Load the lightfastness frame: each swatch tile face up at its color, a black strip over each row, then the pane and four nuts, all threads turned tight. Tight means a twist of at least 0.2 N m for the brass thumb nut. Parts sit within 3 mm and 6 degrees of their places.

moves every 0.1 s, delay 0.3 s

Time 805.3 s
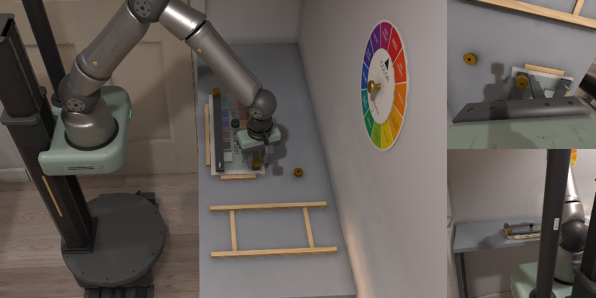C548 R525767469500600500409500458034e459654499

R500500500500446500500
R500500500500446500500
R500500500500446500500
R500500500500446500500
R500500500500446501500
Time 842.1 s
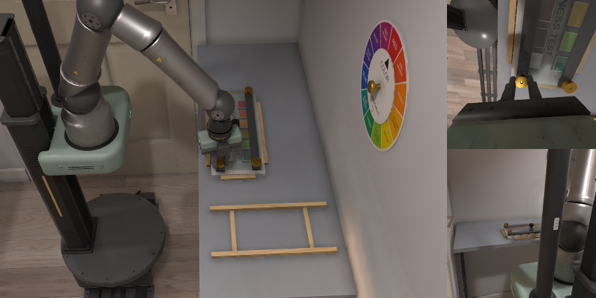C548 R499766468500600500596500527024e435644478

R500501500500556500500
R500501500500556500500
R500501500500556500500
R500501500500556500500
R500501500500556500500
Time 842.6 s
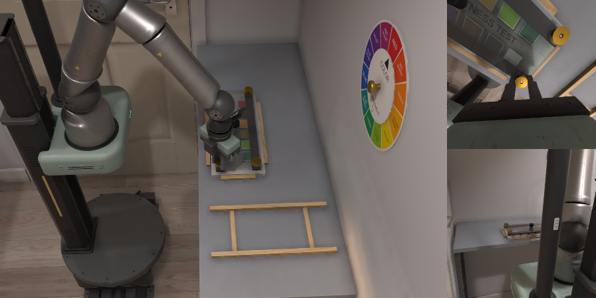C548 R499766468500600500570500429024e438643485

R500501500500556500500
R500501500500556500500
R500501500500556500500
R500501500500556500500
R500501500500556500500
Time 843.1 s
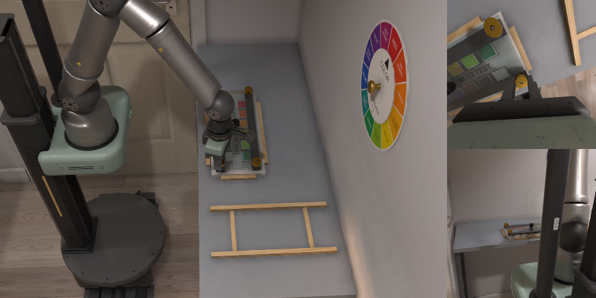C548 R499766468500600500461500408024e440643491

R500501500500556500500
R500501500500555500500
R500501500500555500500
R500501500500556500500
R500501500500556500500
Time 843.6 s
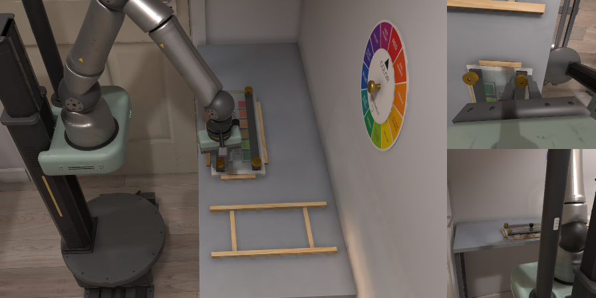C548 R499766468500600500402500480024e442643497

R499501500500555500500
R499501500500555500500
R499501500500553500500
R499501500500548500500
R499501500500541500500
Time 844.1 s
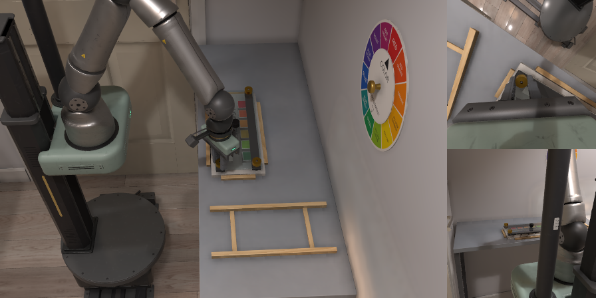C548 R499766468500600500435500576024e445645504

R499501500500534500500e504503507
R499501500500520500500
R499501500500507500500
hold
hold
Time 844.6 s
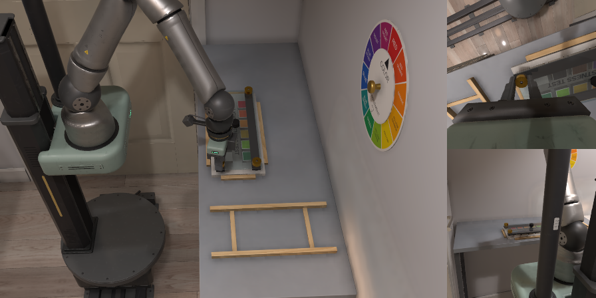C548 R499767468500600500520500598024e448647511

R500501500500501501516
hold
hold
hold
R500496500
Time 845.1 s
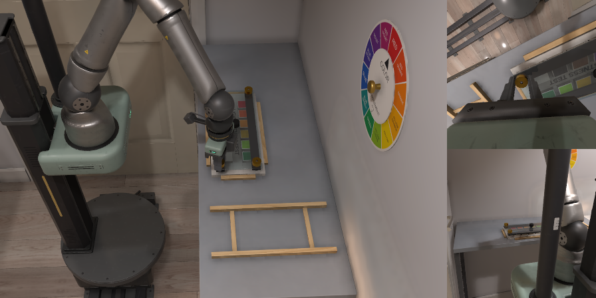C548 R499767468500600500531500595040e448647511

R500488500
R499478500500498500540
R497468500500495500540
R493464500500490500540
R488466499500482500537
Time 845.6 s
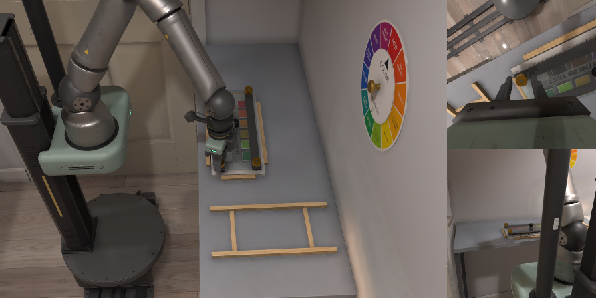C548 R499764468500600500532500595040e446646512

R484471499500476500500
R482475499500473500500
R483479499500473501500
R485483499500475501500
R487486500501479500500
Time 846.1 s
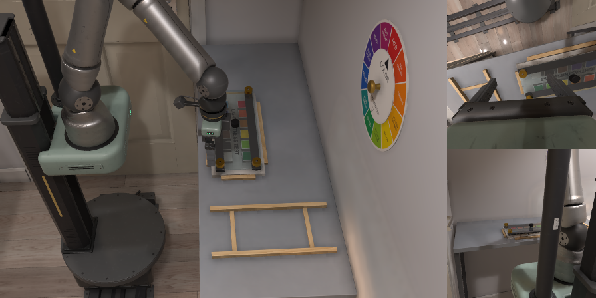C548 R494747468500600500505500600110e429638508

R489489500501484500500
R492492500500488500500
R495495500500492500500
R497497500500496501500
hold
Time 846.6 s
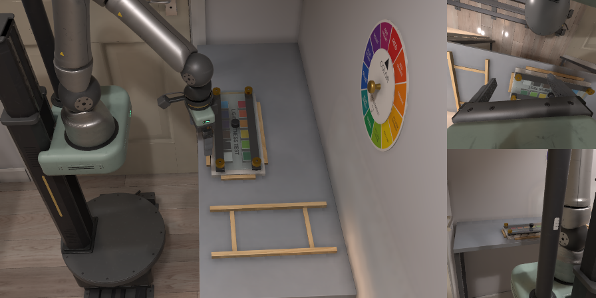C548 R486738467500600500465500594110e414634502

R500500500500500500500
hold
hold
hold
hold
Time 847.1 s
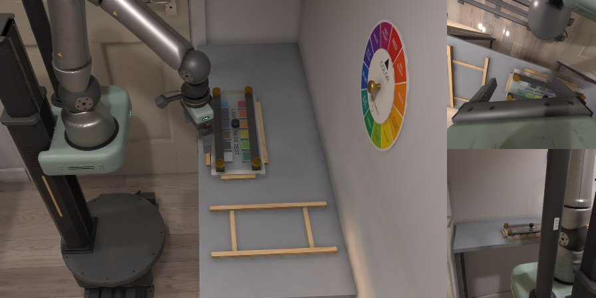C548 R484736467500600500455500589110e412634501

hold
hold
hold
hold
hold
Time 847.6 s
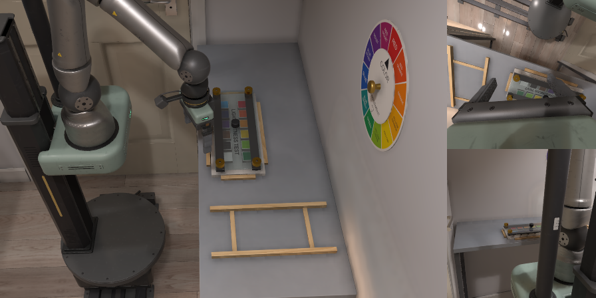C548 R484736467500600500455500589110e412634501

hold
hold
hold
hold
hold
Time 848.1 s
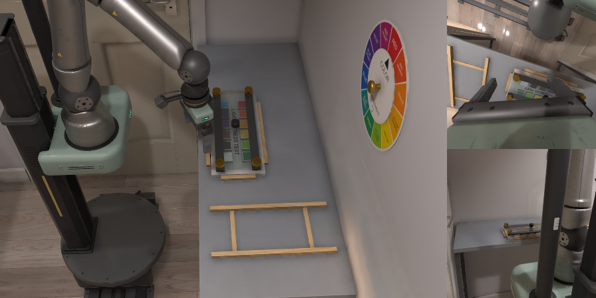C548 R484736467500600500455500589110e412634501

done
